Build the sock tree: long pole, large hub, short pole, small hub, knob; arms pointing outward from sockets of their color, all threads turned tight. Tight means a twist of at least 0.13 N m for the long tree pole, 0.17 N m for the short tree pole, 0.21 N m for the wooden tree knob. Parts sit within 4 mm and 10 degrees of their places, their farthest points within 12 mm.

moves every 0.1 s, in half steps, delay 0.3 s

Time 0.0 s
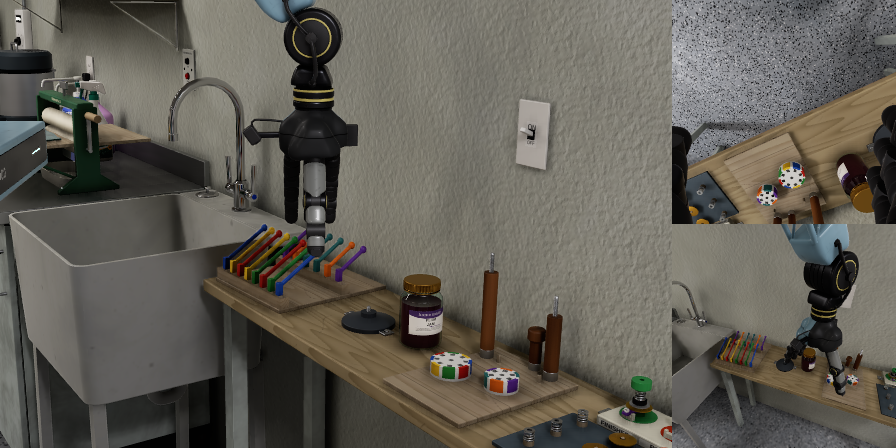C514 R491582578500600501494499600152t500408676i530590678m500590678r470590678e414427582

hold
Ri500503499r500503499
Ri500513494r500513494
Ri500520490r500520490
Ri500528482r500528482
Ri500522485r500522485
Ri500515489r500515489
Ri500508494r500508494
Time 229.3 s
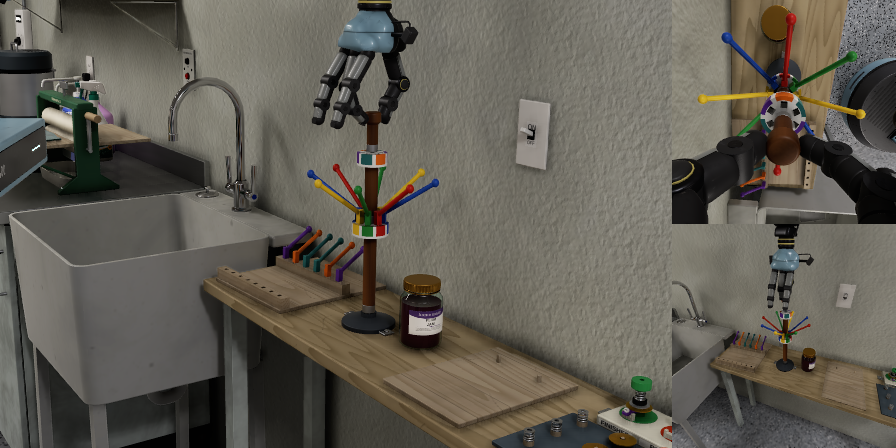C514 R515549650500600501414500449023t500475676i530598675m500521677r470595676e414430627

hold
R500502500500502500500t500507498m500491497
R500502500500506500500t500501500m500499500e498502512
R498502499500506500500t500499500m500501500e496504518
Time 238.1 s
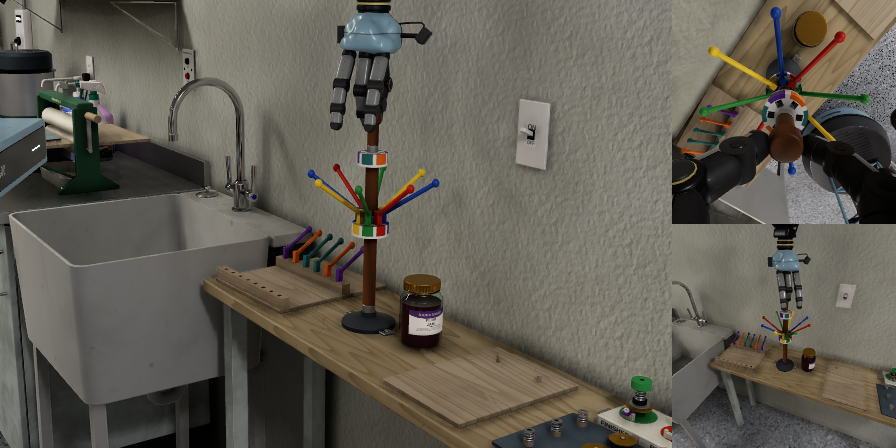C514 R514550650500600500456500410022t500477676i530596676m500523678r470595676e415429623

R504498495498520499500
R502498494
hold
R501500498500500500500
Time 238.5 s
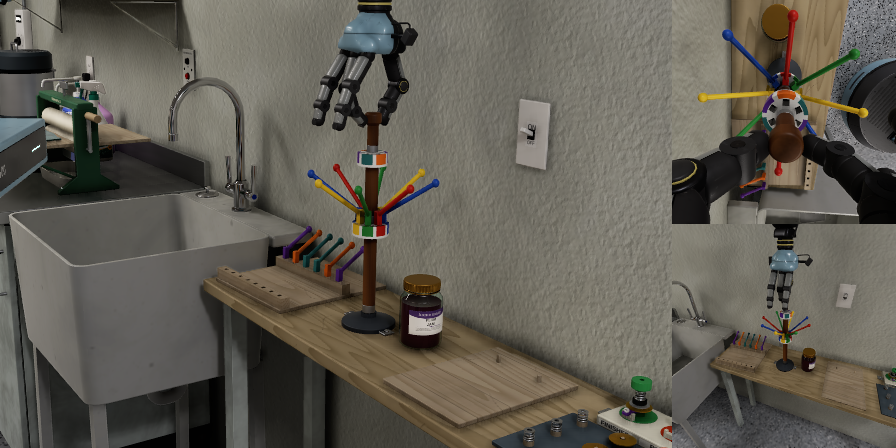C514 R515550651500600500418500443022t500478675i530595677m500523678r470595676e414430629

hold
hold
hold
R500500500500500500500
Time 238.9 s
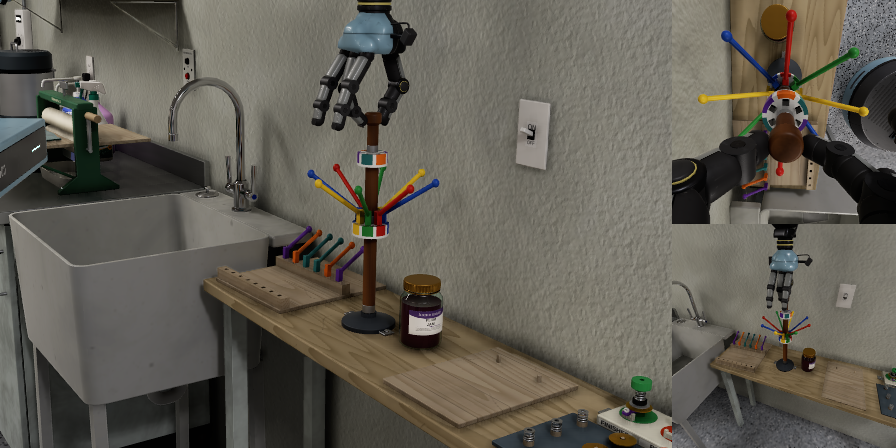C514 R515550651500600500417500444022t500477675i530595677m500523678r470595676e413430630

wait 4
R501498496500502500500t500506498m500491497
R502498494500504500500t500499500m500499500
R502498494500506500500m500501500
Rt500499500
R501500496501500498500m500501500
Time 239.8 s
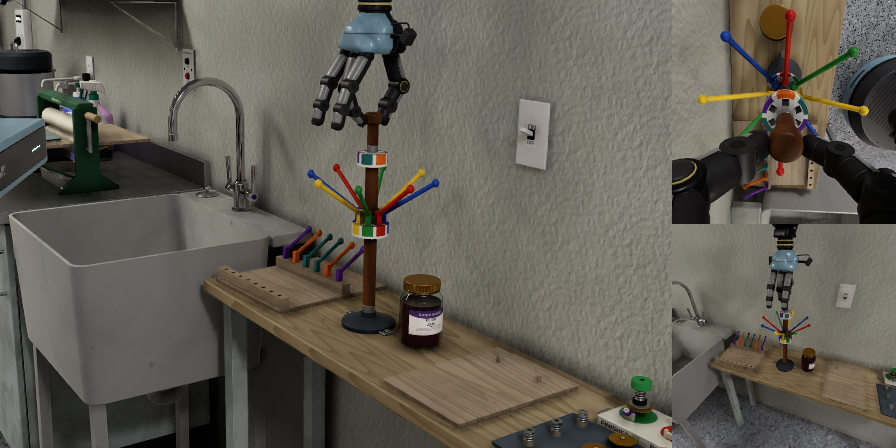C514 R515550651500600500417500445023t500477676i530595677m500523678r470595676e414430630

R501500498500490500500t500499500
R499500497500458500500t500496500m500504500
R501500498500426500500t500495499
R501500498500412500500
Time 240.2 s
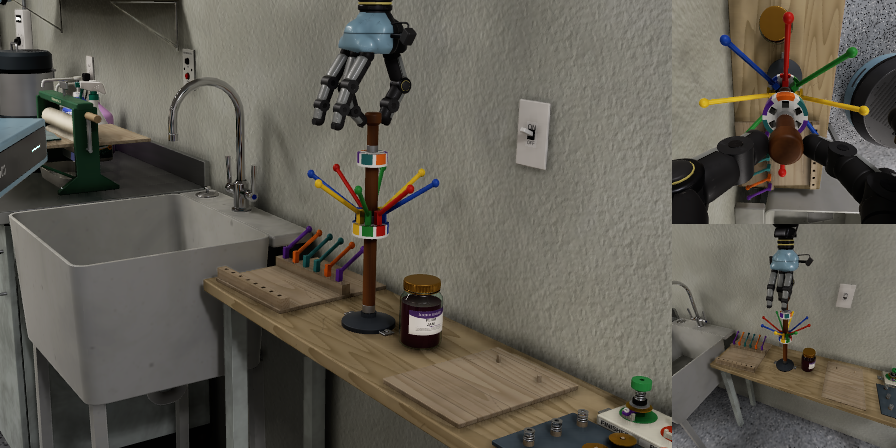C514 R515550650500600501416500445027t500475676i530595677m500525678r470595676e413430630

R500500500499408502500t500497500i500512493m500501500r500512494
R499500502499408502500i500517491r500520489
R500498500500410500500i500519489m500499500r500520488
R501498498500410500500i500518488r500516489
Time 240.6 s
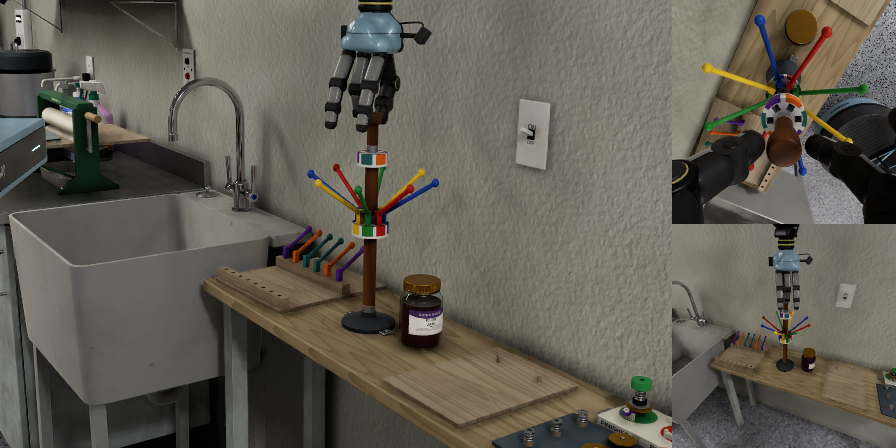C514 R515550650500600500456500410034t500471675i530595677m500529678r470595676e415430625

R500500500500410500500i500512491r500512491
R500500500499410502500i500510492r500509493
R498500499499410502500
R500500500502410501500i500504497r500502498
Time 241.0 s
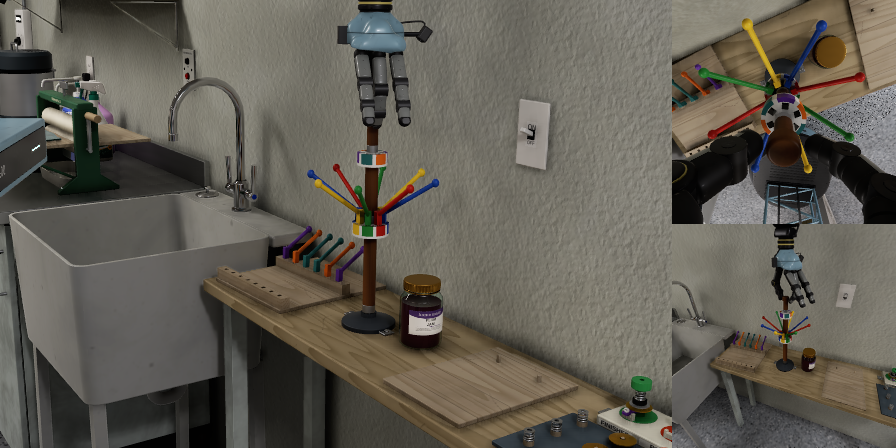C514 R515550650500600500523500403035t500470676i530617664m500528678r470617663e416430620

R500500500502410501500e511502464
R501500498500408500500
R501500498499408502500r500502498
R500500500499410502500r500503497
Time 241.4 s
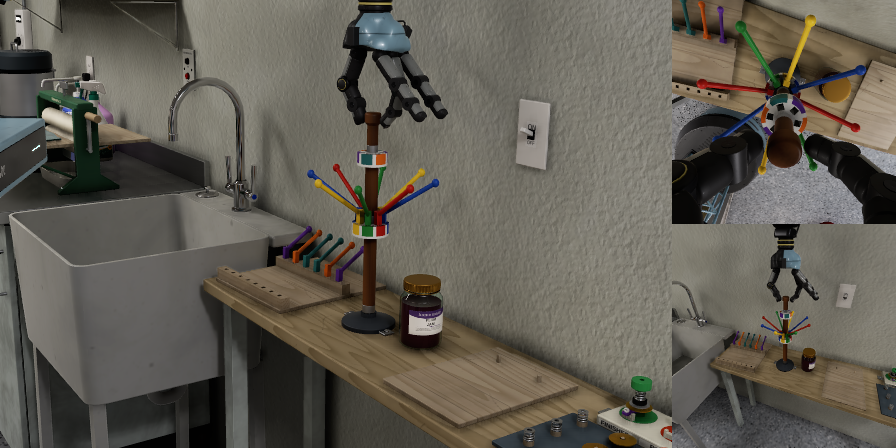C514 R515550650500600500579500439035t500470676i530624658m500528678r470624658e418430614

R500500500500410500500
R498500499500410500500
R498498499500410500500
R500500500499410502500r500504496
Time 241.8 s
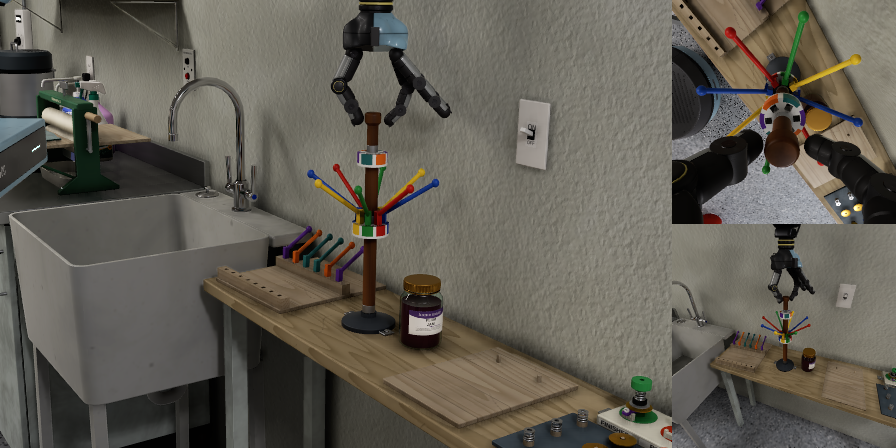C514 R515550650500600500600500503035t500470676i530623658m500528678r470622659e421431607

R500500500499410502500e516512463
R500500500500410500500
R501500498500410500500
R500500500500410500500
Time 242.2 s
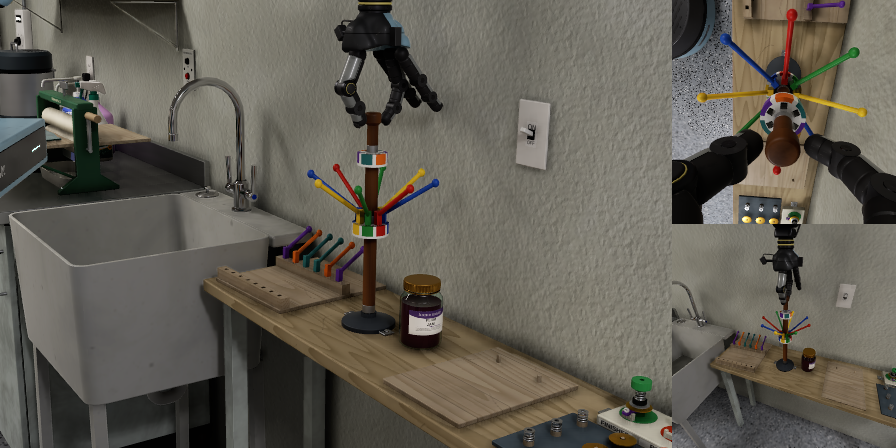C514 R515550650500600500576500565035t500470676i530623658m500528678r470622659e423432601

R502500501499410502500
R500500500499410502500
R500500500500410500500
R500500500500410500500
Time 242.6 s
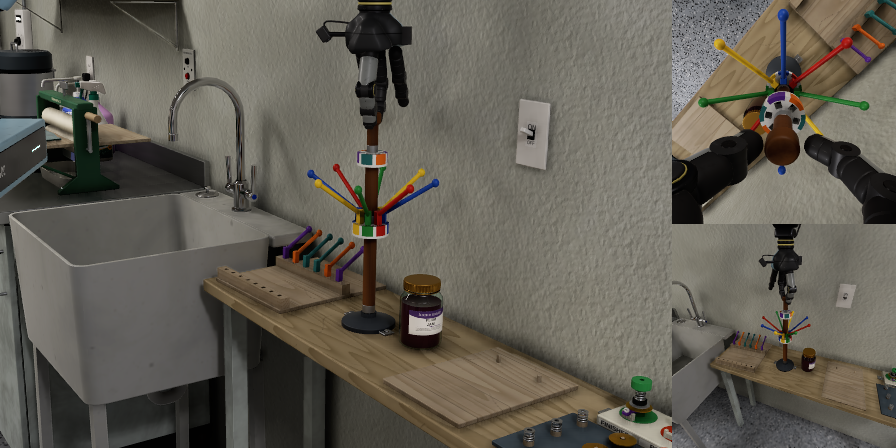C514 R515550650500600500518500598035t500470676i530623658m500528678r470622659e426434593

R500500500500410500500e518520462
R500500500500410500500
R501500498500410500500
R500500500500410500500
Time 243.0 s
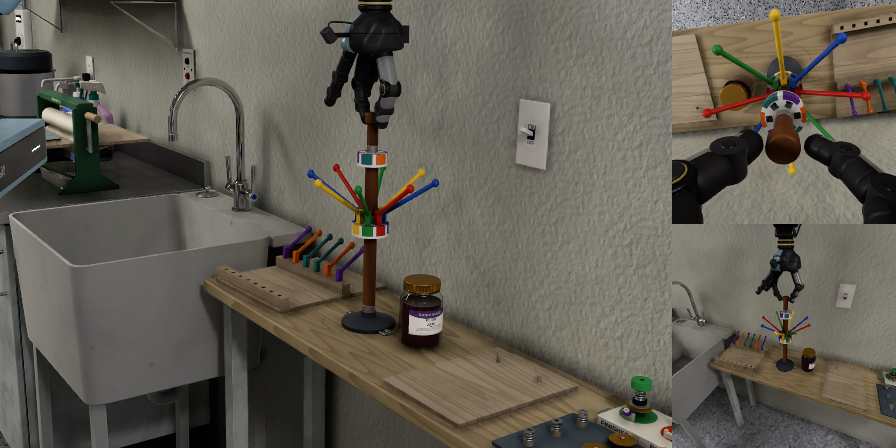C514 R515550650500600500452500588035t500470676i530623658m500528678r470622659e429437587

R499500502498410499500
R500500500498410499500
R500500500500410500500e522530465
R500502500499410502500
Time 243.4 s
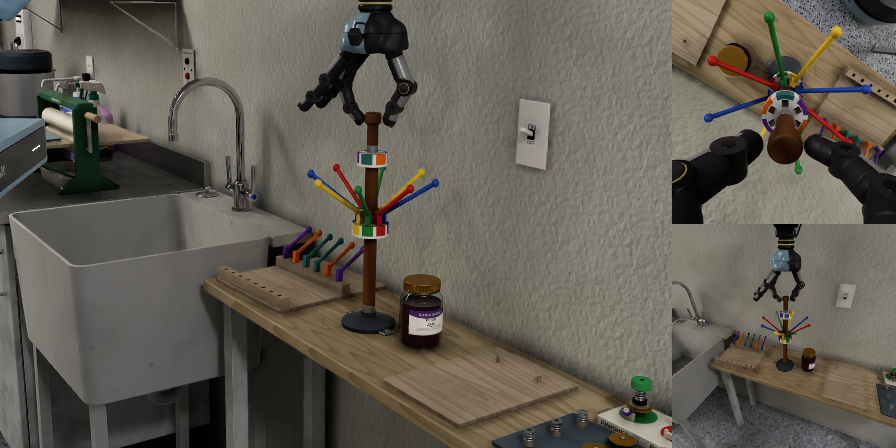C514 R515550650500600500407500537035t500470676i530623658m500528678r470622659e432442579

R501502498500416500500
R499500502500446500500
hold
hold
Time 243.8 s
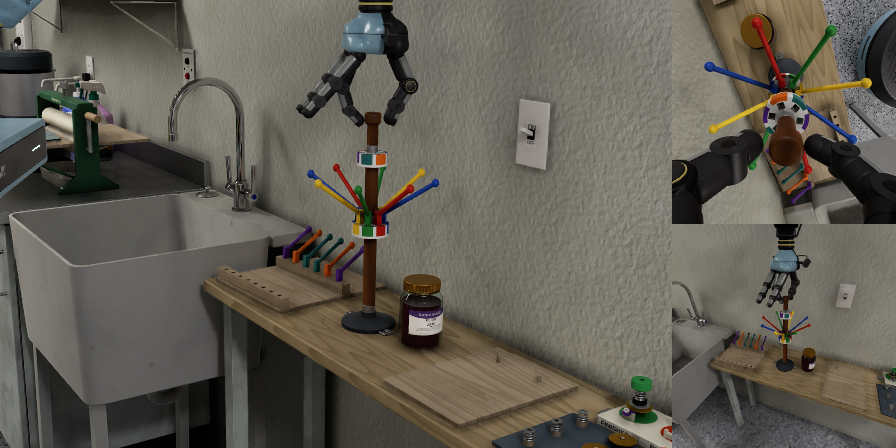C514 R515550650500600500404500471035t500470676i530623658m500528678r470622659e436447572

hold
R498498499500504500500t500501500m500498500r500503498
R499498497500508500500t500504500m500495500
R499500497500510500500m500495500
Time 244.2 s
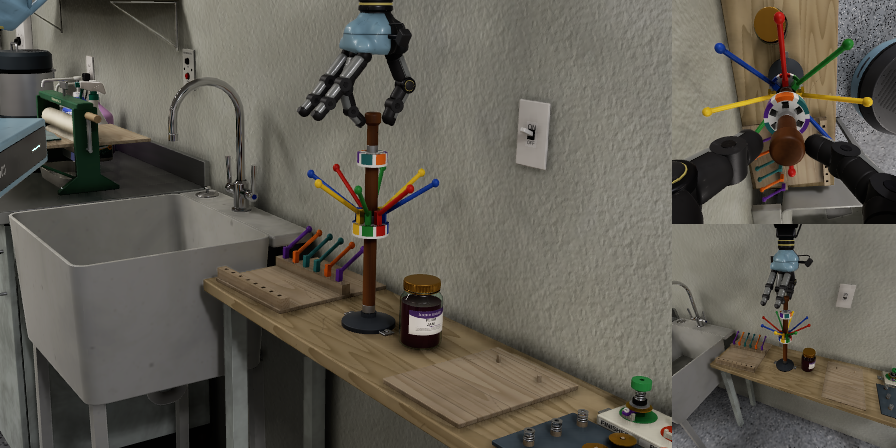C514 R515550650500600500410500456035t500470676i530623658m500528678r470622659e438449570

R500500500500516500500t500504500m500495500
R500500500500542500500t500504500m500500499
R500500500500572500500t500504500m500500499e490482522
R499500502500590500500t500504500
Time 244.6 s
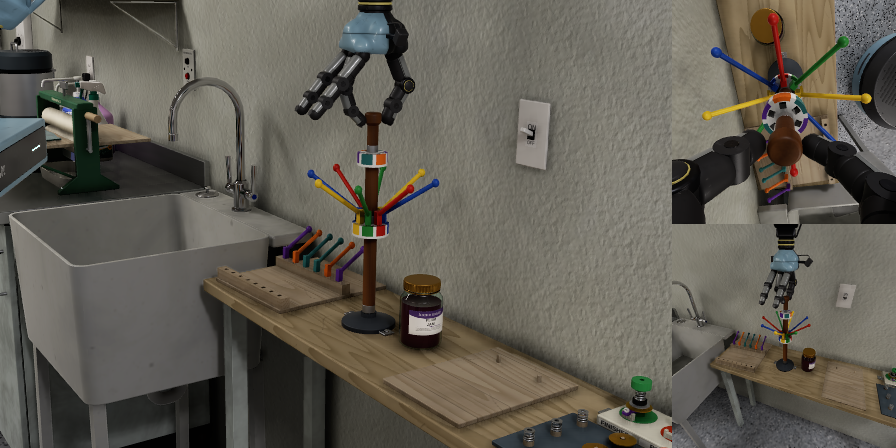C514 R515550649500600500408500462028t500473676i530623658m500524678r470624657e437449570

R500500500500594500500t500501499m500496499
R501500498500594500500t500505498i500499501m500488497r500495504
R498500499500594500500t500509496i500494505m500482494r500493506
R501498498501594498500t500511496i500491508m500481494r500493506
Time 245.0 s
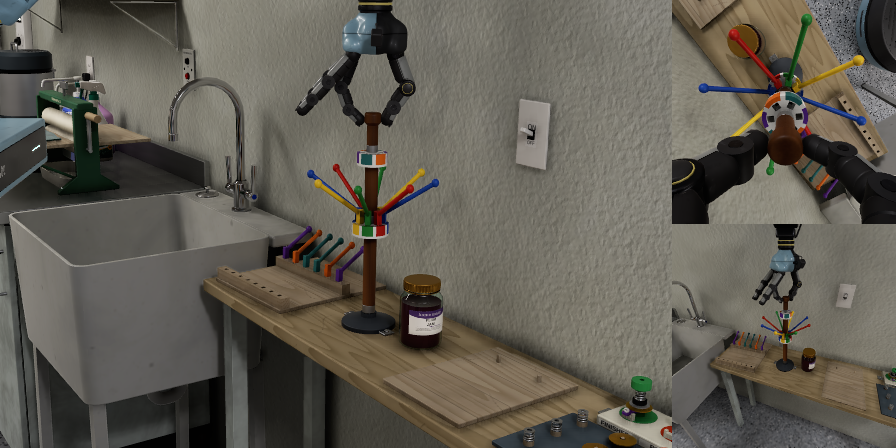C514 R515550650500600500401500515026t500476676i530623658m500525678r470625657e435445575

R501498498501594498500t500512496i500491507r500492506
R498498499500594500500i500492506r500492506
R498498499500594500500i500493505r500492506e487484529
R498498499500594500500r500492505
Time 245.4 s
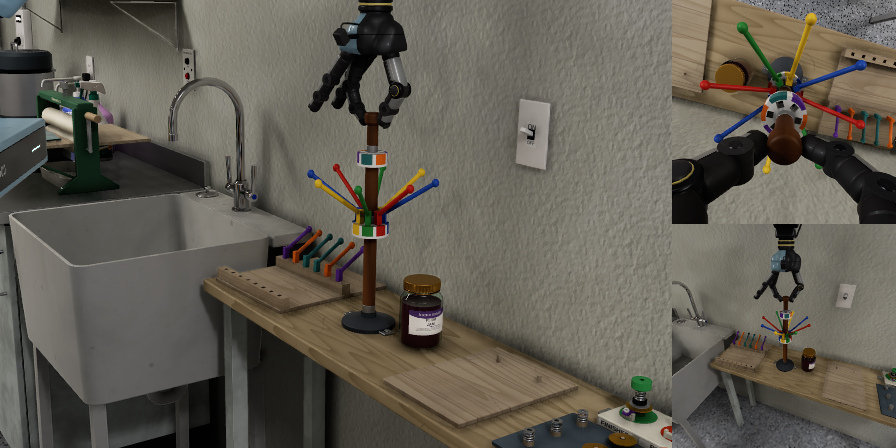C514 R515550650500600500435500576023t500476675i530618663m500522677r470618662e431439583

R498500499501594498500r500492505
R498500499501594498500i500501499r500492505
R498498499500594500500r500492505
R500500500500594500500r500492504
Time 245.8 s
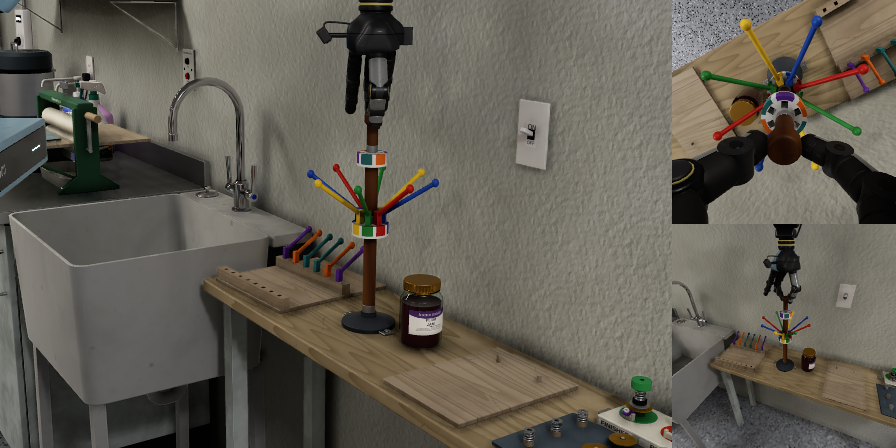C514 R515550649500600500500500600023t500476675i530607671m500522678r470609669e428436589

R499500502500594500500
R497498501501592498500
R499500502501592498500r500496501
R499500502500590500500
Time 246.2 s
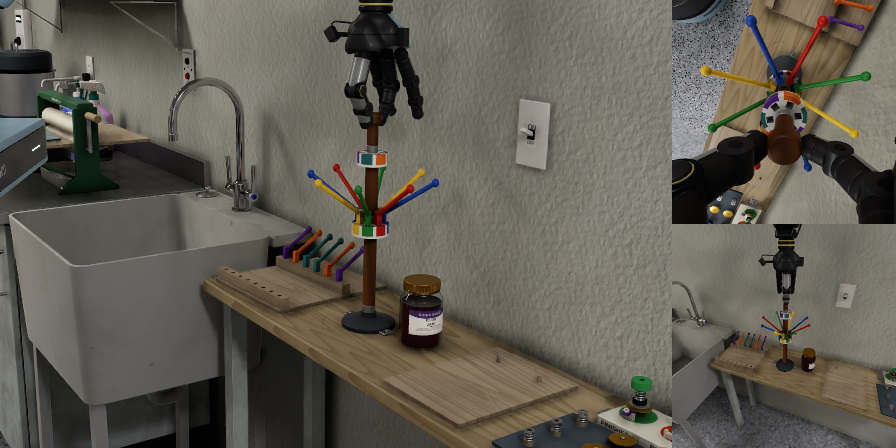C514 R515550649500600500565500576023t500476675i530603673m500522678r470599675e424433597

R499500502500580500500
R499500502501570498500e492496516
R499500502501566498500
R499500502500566500500
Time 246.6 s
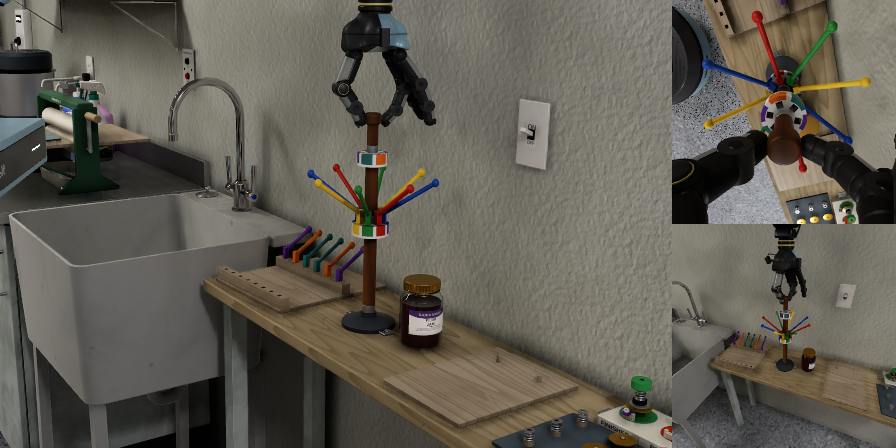C514 R515550649500600500598500518023t500476675i530603673m500522678r470594676e422431604

R501500503500566500500
R501500503501564498500
R502500501501564498500
R502500501500566500500
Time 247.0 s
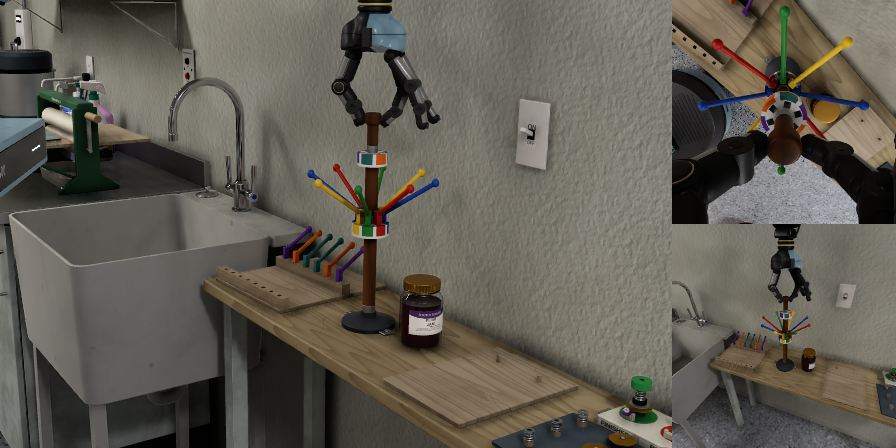C514 R515550649500600500595500468023t500476675i530603673m500522678r470594676e420430608

R502500501500566500500
R502500501501564498500
R502500501501564498500
R502500501500566500500
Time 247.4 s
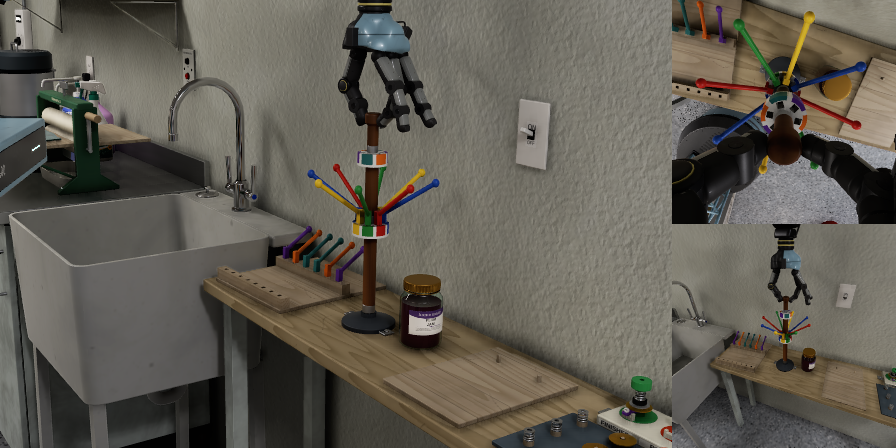C514 R515550649500600500568500427023t500476675i530603673m500522678r470594676e418430613

R502500501500566500500
R502500501498566499500
R502500501499566497500
R503500499501564498500
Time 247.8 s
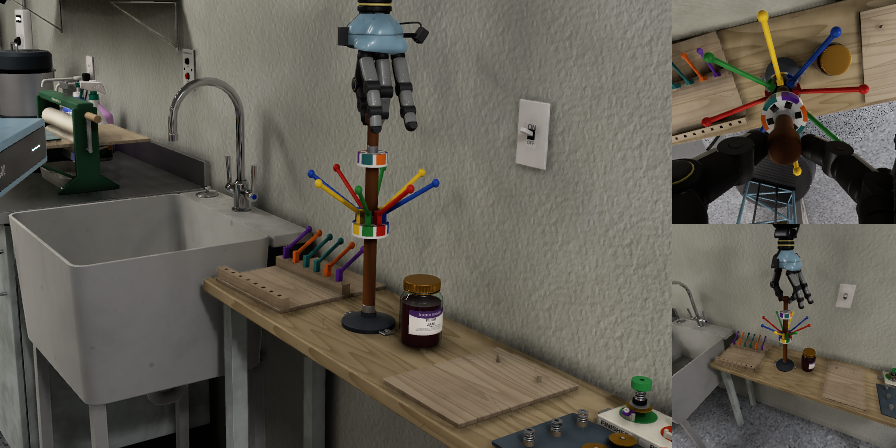C514 R515550650499600500525500403023t500476675i530603673m500522678r470594676e417429618

R501500498501564498500e497502514
R503500499500566500500
R501500498500566500500
R501500498500564500500
